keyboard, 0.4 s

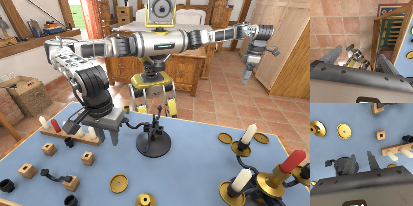R -140 362 300, 0 100 2, -97 0 25, 35. L 466 322 680, 0 100 0, -45 0 -89, 110. Base. Camera 488, 1 59 81, 100 -1 0

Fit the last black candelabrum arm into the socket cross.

R> a46 f11 s37 e37
